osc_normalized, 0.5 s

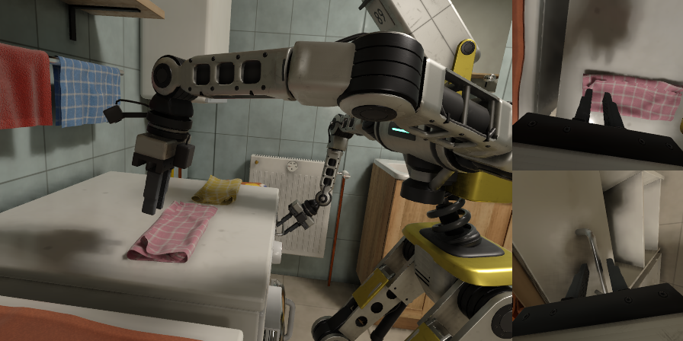R 258 -518 618, 71 -12 -70, -69 11 -72, 33. L 611 168 937, 17 -4 -98, -19 -98 0, 20. Base. Camera 488 687 1120, -8 -97 -22, -99 7 8

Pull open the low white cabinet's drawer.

[0.002, 0.001, -0.002, 0.000, 0.000, 0.000, 0.59, 0.000, 0.000, 0.000, 0.000, 0.000, 0.000, 0.63, 0.000, 0.000, 0.000]
